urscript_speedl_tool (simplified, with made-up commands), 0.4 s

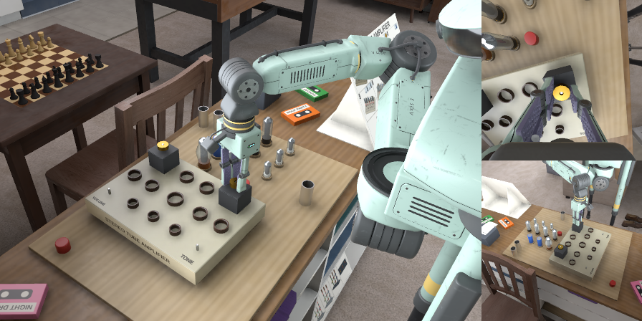R 14 646 741, -1 100 0, 62 1 -79, 27. Base. Camera 785, 2 62 78, 100 -4 0

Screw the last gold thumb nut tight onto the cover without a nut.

speedl(in_tool([0.000, 0.001, 0.003, -0.01, 0.01, -0.86]), a=5)
rq_move(178)
set_base([0.000, 0.000, 0.000])
